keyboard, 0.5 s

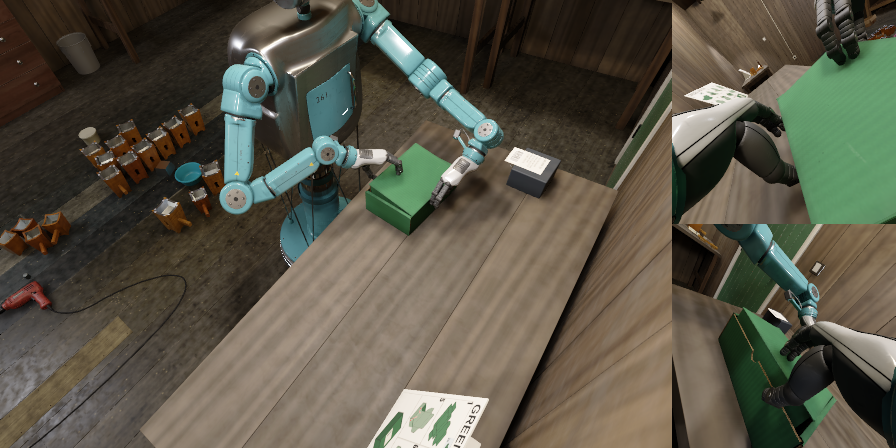R 76 899 892, 39 92 10, 92 -39 -3, 60, tips 15 11 124, 21 85 125, 4 86 125. L 239 939 817, -26 96 -9, 63 24 74, 63, tips 16 -8 124, 21 -86 125, 4 -87 126. Base. Camera 1804, -7 79 61, 100 9 0

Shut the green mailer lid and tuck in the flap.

R> a1 f21 i1 j2 z4 L> x1 thumb 0 1 1 index 0 0 1
